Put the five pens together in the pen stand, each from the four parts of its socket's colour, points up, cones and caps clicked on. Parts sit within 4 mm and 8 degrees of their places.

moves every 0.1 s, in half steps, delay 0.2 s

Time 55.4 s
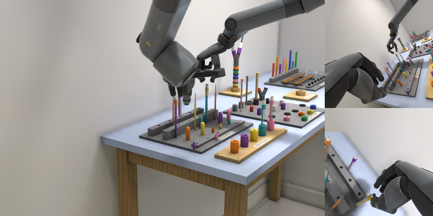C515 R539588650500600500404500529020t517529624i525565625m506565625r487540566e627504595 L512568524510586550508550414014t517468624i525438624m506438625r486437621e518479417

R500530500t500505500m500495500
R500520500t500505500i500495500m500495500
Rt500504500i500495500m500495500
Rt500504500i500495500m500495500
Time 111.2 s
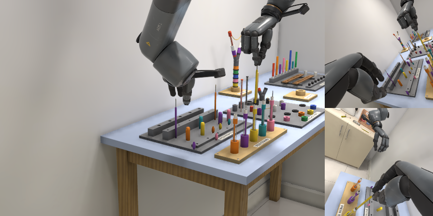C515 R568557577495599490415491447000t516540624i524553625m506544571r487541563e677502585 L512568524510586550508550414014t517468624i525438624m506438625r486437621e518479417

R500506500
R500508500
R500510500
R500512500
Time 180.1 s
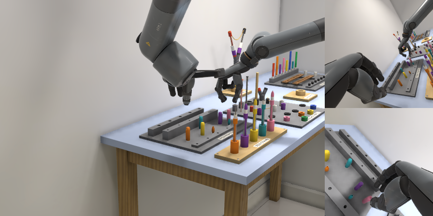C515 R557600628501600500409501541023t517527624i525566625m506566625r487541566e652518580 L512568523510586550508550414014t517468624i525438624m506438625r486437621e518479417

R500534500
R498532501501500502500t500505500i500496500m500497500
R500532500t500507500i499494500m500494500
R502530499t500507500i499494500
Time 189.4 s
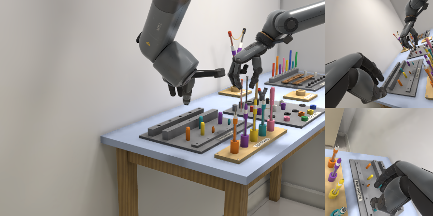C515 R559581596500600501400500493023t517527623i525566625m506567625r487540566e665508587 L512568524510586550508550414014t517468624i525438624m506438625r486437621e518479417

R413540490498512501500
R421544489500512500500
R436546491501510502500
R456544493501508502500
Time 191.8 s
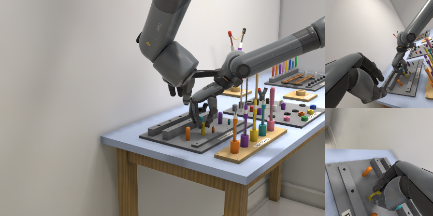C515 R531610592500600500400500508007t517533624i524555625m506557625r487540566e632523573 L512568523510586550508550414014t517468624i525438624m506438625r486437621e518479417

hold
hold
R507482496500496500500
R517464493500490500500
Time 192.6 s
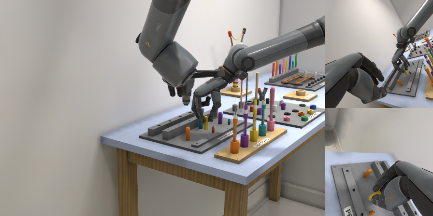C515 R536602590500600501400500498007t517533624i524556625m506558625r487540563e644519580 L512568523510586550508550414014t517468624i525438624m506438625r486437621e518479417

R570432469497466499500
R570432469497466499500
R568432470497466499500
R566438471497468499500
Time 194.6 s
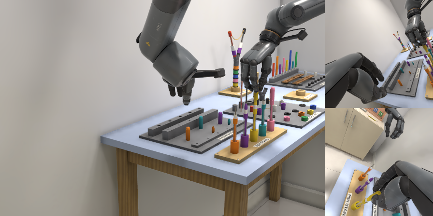C515 R569578575501600500415501447007t517533624i524556625m506558625r487540563e668492597 L512568523510586550508550414014t517468624i525438624m506438625r486437621e518479417

R500516500
R500514500
R500514500
R500510500
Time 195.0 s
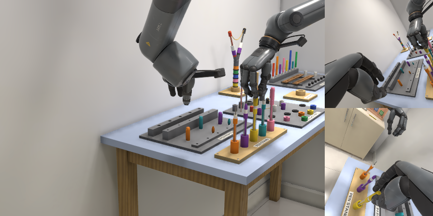C515 R569582576501600500415501447007t517533624i524556625m506558625r487540563e667494596 L512568524510586550508550414014t517468624i525438624m506438625r486437621e518479417

hold
hold
R503502501t501507498i500496498m500498499
R503504501t502517494i499491496m500493496r500501499
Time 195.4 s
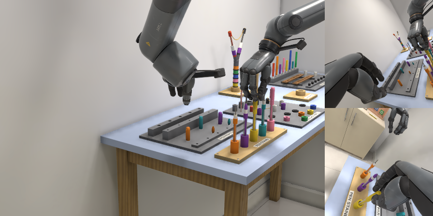C515 R569583576501600500415501447007t517533624i524556625m506558625r487540563e667495596 L512568523510586550508550414014t517468624i525438624m506438625r486437621e518479417

R503508501t504529487i499485493m500487493r500501498
R503512501t505534483i499482492m500484492r500500497
R504516501r500500497
R507520502m500484492
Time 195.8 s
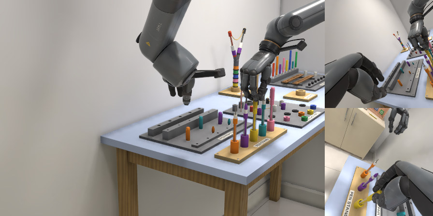C515 R569584576500600500415500447001t517538622i524554624m506557624r487541561e667495596 L512568523510586550508550414014t517468624i525438624m506438625r486437621e518479417

R508526504t504531485r500501497
R508528504
R509528503
Rt504531484r500501498
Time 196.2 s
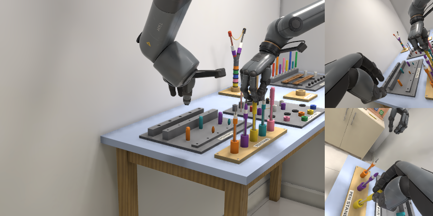C515 R569585576499600500415499447000t517538622i524553624m506557624r487542558e666496596 L513568523510586551508550414014t517468624i525438624m506438625r486437621e518479417

hold
hold
hold
R506514500t504528486i499485493m500485492
R504502499t503522491i499489495m500488495
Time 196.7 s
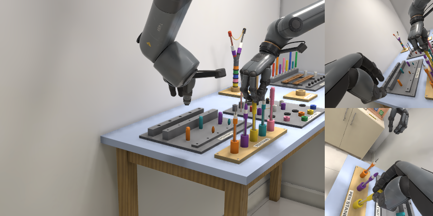C515 R569585576498600500415499447000t517538622i524553624m506557624r486543556e666496596 L513568523510586551508550414014t517468624i525438624m506438625r486437621e518479417

R500492500t502517493i499491496m500490495
R500486500t501514495i499492497m500491496
R499488498t501513496i499493498m500492497
Rt501511496i499494498m500493497
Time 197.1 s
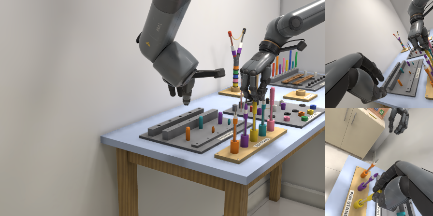C515 R569583576500600500415500447002t517537622i524554624m506557624r486543556e667495596 L512568524510586550508550414014t517468624i525438624m506438625r486437621e518479417

Rt501510497m500494498
Ri500495498m500495498
Rt501509497
Rt501507498i500497499m500496499
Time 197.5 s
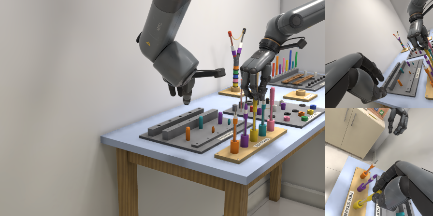C515 R569583576501600500415501447003t517536623i524554624m506557624r486543556e667495596 L512568523510586550508550414014t517468624i525438624m506438625r486437621e518479417

R502506499t500502499i500499499m500499499
R502512499t500499500i500501500m500501500
R500510500t500499500i500501500
Rt500499500i500502500m500502500
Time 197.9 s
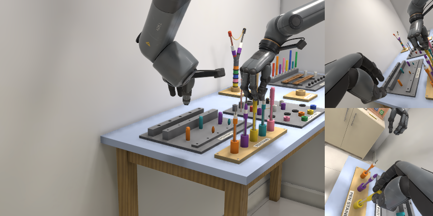C515 R569584576501600500415501447005t517535623i524555624m506558624r486543556e667495596 L512568523510586550508550414014t517468624i525438624m506438625r486437621e518479417

Rt500498500i500502500m500503500
Rt500494500i501508500m500506500r500499502
R502500499t500493500i501513500m500509500r500499505
Ri501513500m500509500r500497506
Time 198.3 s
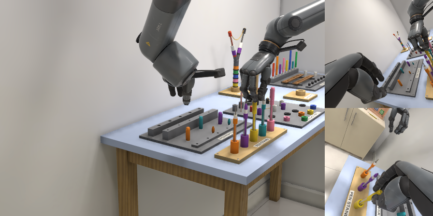C515 R569584576501600500415501447010t517533623i524558624m506561624r486542556e666495596 L512568524510586550508550414014t517468624i525438624m506438625r486437621e518479417

Ri501505500m500503500r500498506
Rr500499505
Ri500498500m500498500r500500504
Ri500498500
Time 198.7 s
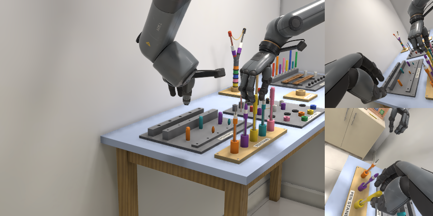C515 R569584576501600500415501447024t517527623i525568624m506568624r487540564e666495596 L512568523510586550508550414014t517468624i525438624m506438625r486437621e518479417

R500486500
R500466500
R491462505
R480468515501502502500t500499500m500499500
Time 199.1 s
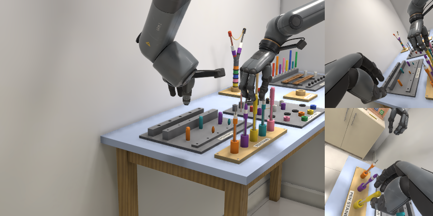C515 R569581576501600500415501447023t517527623i525566624m506567624r487540566e667494597 L512568524510586550508550414014t517468624i525438624m506438625r486437621e518479417

R458480528500506500500m500499500
R440492542500508500500t500503500i500499500m500498500
R426502551500508500500t500502500i500498500m500498500
R421508556500508500500t500501500i500499500m500499500
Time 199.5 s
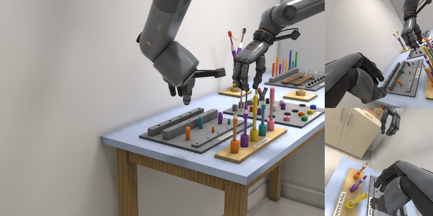C515 R561576582500600500413500450023t517527623i525566624m506566624r487540566e662494599 L513568523510586550508550414014t517468624i525438624m506438625r486437621e518479417

R426526551500508500500t500498500i500501500
R438546543500508500500t500499500i500501500
R454566533501508502500t500504500i500498500m500498500r500501499
R470582524503508501500t501508498i500496499m500496498r500500497
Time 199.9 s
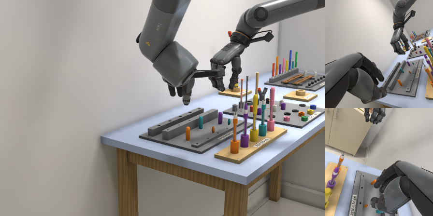C515 R545582593501600499411501455021t517527623i525566624m506565624r487540566e647501598 L512568524510586550508550414014t517468624i525438624m506438625r486437621e518479417

R483582514502506499500t501509498i500495499m500496498
R492572507501504502500t500497501i500501501m500501501r500500502
R497556503501504502500t499498501i500501500m500501501r500500502
R500540500t499495502i500502501m500503502r500500503
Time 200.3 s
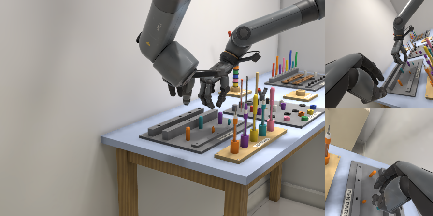C515 R540599596501600499409500459011t518534622i525562624m506561623r487540564e637508592 L512568524510586550508550414014t517468624i525438624m506438625r486437621e518479417

R500522500r500500501
Rm500501500
hold
hold
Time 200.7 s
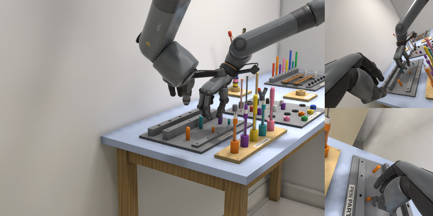C515 R540605596500600500408500460018t517529624i525564625m506564625r487540567e634510590 L512568523510586550508550414014t517468624i525438624m506438625r486437621e518479417

R502512499
R501526502
R500530500
R500528500t500504500i500496500m500498500
R500528500t500506500i499494500m500496500
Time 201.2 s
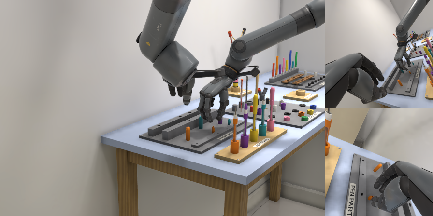C515 R540608597500600500408500460018t517529624i525564625m506564624r487540567e632512588 L512568524510586550508550414014t517468624i525438624m506438625r486437621e518479417

R500528500t500506500i499494500
R500518500t500505500i499494500m500496501
Rt500505500i499494500m500496501
Rt500505500i499494500m500495500
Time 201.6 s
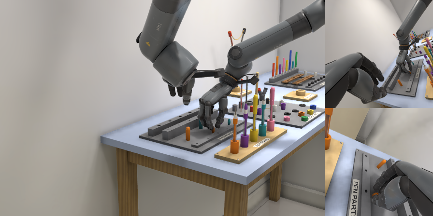C515 R540614596500600500408500460008t517535624i525558625m506560624r487540567e628514586 L512568524510586550508550414014t517468624i525438624m506438625r486437621e518479417

Rt500505499m500494499
Rt500502499i500497499m500498499
Rt501503499r500500499
Rr500500498
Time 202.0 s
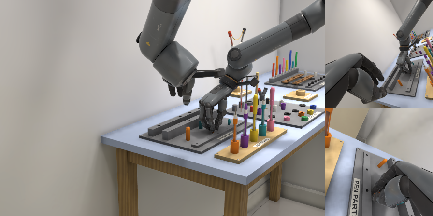C515 R540614596500600500408500460000t516538624i524554626m506556625r487540567e628514586 L512568523510586550508550414014t517468624i525438624m506438625r486437621e518479417

hold
Rt500503499
hold
R499496498
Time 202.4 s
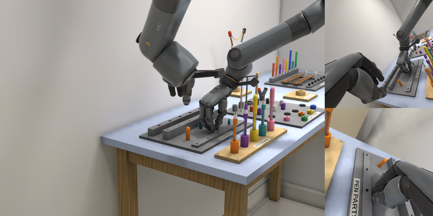C515 R540615596500600500408500460001t517538624i524553625m506556625r487540565e628514586 L512568523510586550508550414014t517468624i525438624m506438625r486437621e518479417

R501480496
R504460486
R510446465501498502500
R515438443499496503500
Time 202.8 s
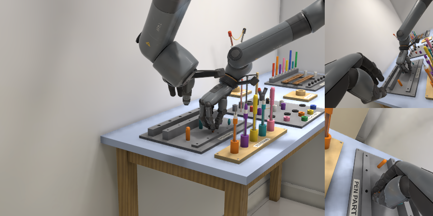C515 R540612596500600500408500460001t516538624i524553625m506556625r487540565e632512588 L512568524510586550508550414014t517468624i525438624m506438625r486437621e518479417

R519436427
R519436421499498503500
R520436418497496503500
R522436417
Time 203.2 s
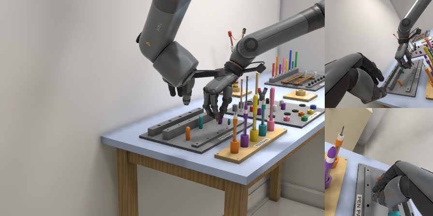C515 R543598583499600500409499459001t516538624i524553625m506556625r487540565e645510590 L512568524510586550508550414014t517468624i525438624m506438625r486437621e518479417

R520440418498496501500
R519444421499496503500
R517452428
R516462438498498501500
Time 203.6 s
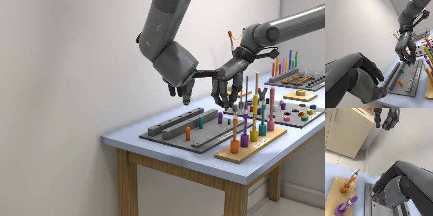C515 R547584565497600498410497456001t516538624i524553625m506556625r487540565e654511588 L512568524510586550508550414014t517468624i525438624m506438625r486437621e518479417

R511480455498498501500
R507496470498498501500
R503502484
hold
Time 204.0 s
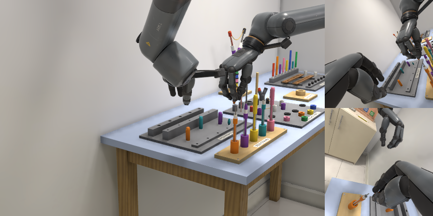C515 R550578553496600498411496455001t516538624i524553625m506556625r487540565e658513585 L512568523510586550508550414014t517468624i525438624m506438625r486437621e518479417

hold
hold
R500506500503500497500
R498510501506500494500
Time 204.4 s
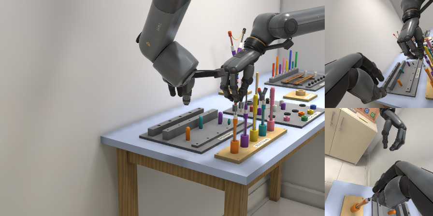C515 R550578552496600497411495455001t516538624i524553625m506556625r487540565e658513584 L512568524510586550508550414014t517468624i525438624m506438625r486437621e518479417

R498512501505500494500
R500512500
R502514499
R502514499
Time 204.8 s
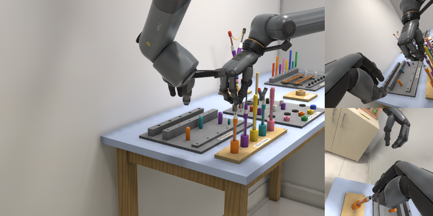C515 R550581552500600500411500455001t516538624i524553625m506556625r487540565e656514584 L512568523510586550508550414014t517468624i525438624m506438625r486437621e518479417

R500516500
R500518500
R500516500
R500510500
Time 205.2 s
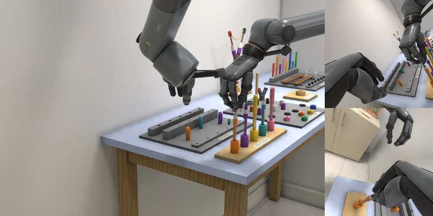C515 R550584552500600500411500455001t516538624i524553625m506556625r487540565e655515583 L512568523510586550508550414014t517468624i525438624m506438625r486437621e518479417

R500508500
R500508500
hold
hold
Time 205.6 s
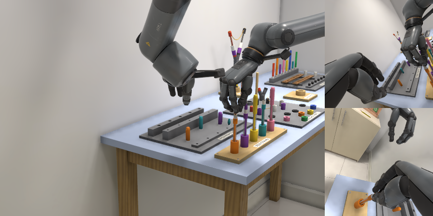C515 R550586552500600500411500455001t516538624i524553625m506556625r487540565e655516582 L512568523510586550508550414014t517468624i525438624m506438625r486437621e518479417

R500502500t501505498i500498499r500501499
R503506501t501509497i500496498m500497498r500501498
R503508501t502514495i499493497m500494497r500500497
R503512501t502515495i499492497m500493497r500500497
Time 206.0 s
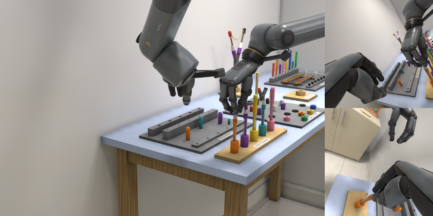C515 R550587552500600500411500455000t517539623i524553625m506556625r487541564e655516582 L512568523510586550508550414014t517468624i525438624m506438625r486437621e518479417

R503516501r500500497
R505520503i500494498r500500497
R505520503t501513495
Rr500501497
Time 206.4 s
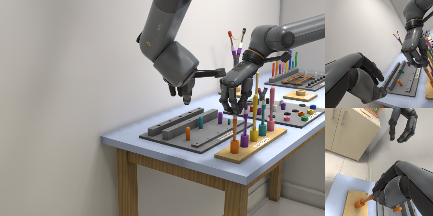C515 R550588552499600500411499455000t517540623i524551624m506556624r487541560e655516582 L513568523510586550508550414014t517468624i525438624m506438625r486437621e518479417

hold
hold
R503510501t500512496i500496498m500494498r500501499
R502502499t500511496
R500494500i500497499
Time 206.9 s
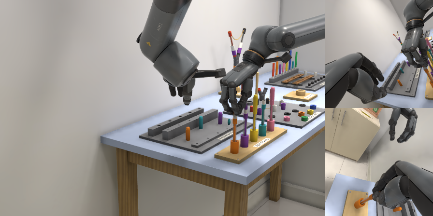C515 R550587552499600500411499455000t517540623i524551624m506556624r487542557e655516582 L513568523510586550508550414014t517468624i525438624m506438625r486437621e518479417

R500486500t500510497m500494498
R500488500m500494497
Rt501508498m500495498
Rt501506498i500497499
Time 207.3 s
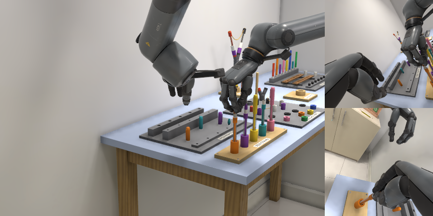C515 R550585552500600500411500455000t516540623i524551624m506557625r486543557e655515582 L512568524510586550508550414014t517468624i525438624m506438625r486437621e518479417

Rm500496498
hold
R498508501t501503499i500501500m500499499r500499502
R500514500t501495500i501508501m500504500r500498506
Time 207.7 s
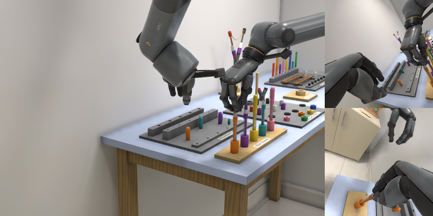C515 R550585552500600500411500455000t516539623i524551624m506557625r486543557e655515582 L512568523510586550508550414014t517468624i525438624m506438625r486437621e518479417

R500512500t501491500i501511500m500507499r500499506
Rt500490500i501512500m500506500r500499506
Rt500493500r500499505
R500498500t500497500i500503500
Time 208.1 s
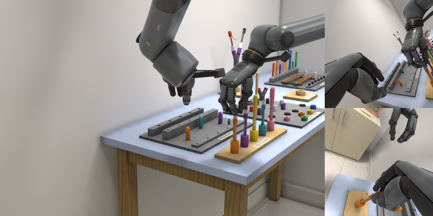C515 R550588552500600500411500455013t517532623i525561624m506563624r487541563e655516582 L512568523510586550508550414014t517468624i525438624m506438625r486437621e518479417

Rr500500502
hold
hold
R500478500
R501460502
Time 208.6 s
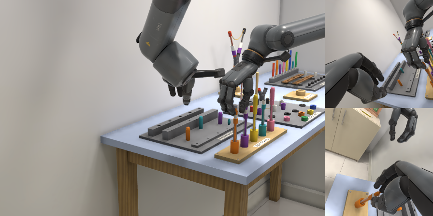C515 R550587552500600500411500455019t517529623i525564624m506564625r487540567e655516582 L512568523510586550508550414014t517468624i525438624m506438625r486437621e518479417

R500460515
R498472534t500498500i500503500m500503500
R496490560
R497508583500502500500i500502500m500502500
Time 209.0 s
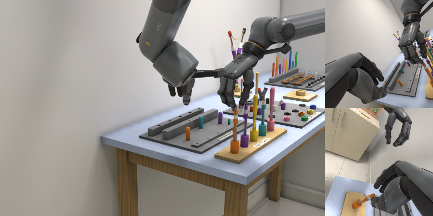C515 R550580554500600500411500455019t517529623i525564624m506564625r487540567e656512586 L512568523510586550508550414014t517468624i525438624m506438625r486437621e518479417

R497522597
R497528602499502498500
R497532602500502500500
R496534600500502500500
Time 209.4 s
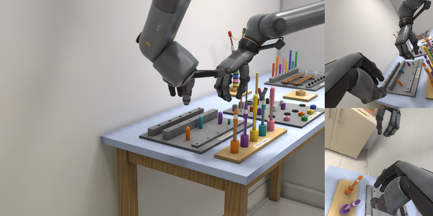C515 R550583573500600500410500455023t517527623i525567624m506567625r487540567e654506593 L512568524510586550508550414014t517468624i525438624m506438625r486437621e518479417

R496536600500504500500
R498536599
R497536597500502500500
R496534594500502500500
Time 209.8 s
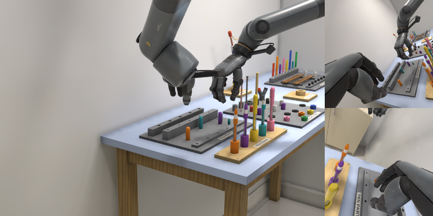C515 R549590595500600500410500457023t517527623i525567624m506567625r487540567e648502597 L512568523510586550508550414014t517468624i525438624m506438625r486437621e518479417

R497530583502502499500
R498524568
R499518549
R500512534
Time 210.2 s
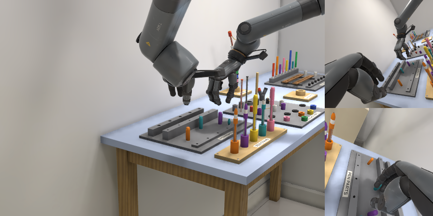C515 R548597614500600499409500459023t517527623i525567624m506567625r487540567e638504596 L512568524510586550508550414014t517468624i525438624m506438625r486437621e518479417

R501506516500502500500
hold
R501500502
hold
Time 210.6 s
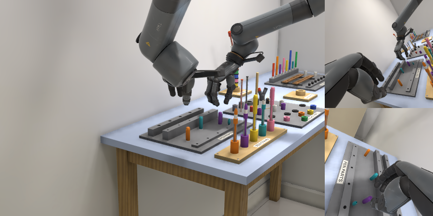C515 R548600620500600499409500459023t517527623i525567624m506567625r487540567e634505595 L512568524510586550508550414014t517468624i525438624m506438625r486437621e518479417

hold
R500514500
R500528500
R499532498
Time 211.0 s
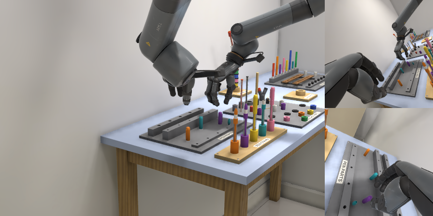C515 R549600620500600499409500459023t517527623i525567624m506567625r487540567e633505594 L512568524510586550508550414014t517468624i525438624m506438625r486437621e518479417

R500532500502498499500t500502500i500498500m500497500
R500532500t500504500i500496500m500495500
R500530500m500495500
R500518500t500504500i500496500m500495500
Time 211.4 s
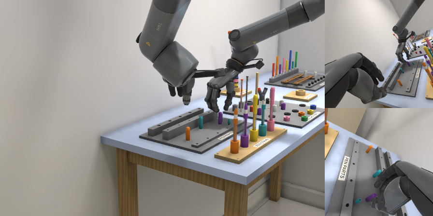C515 R549607620500600500409500459021t517528623i525566624m506565625r487540567e627508591 L512568524510586550508550414014t517468624i525438624m506438625r486437621e518479417

Rt500503500i500496500m500495500
Rt500503500i500496500m500495500
R503500501t500503500i500496500m500494499
Rt500499500i500495500m500500499
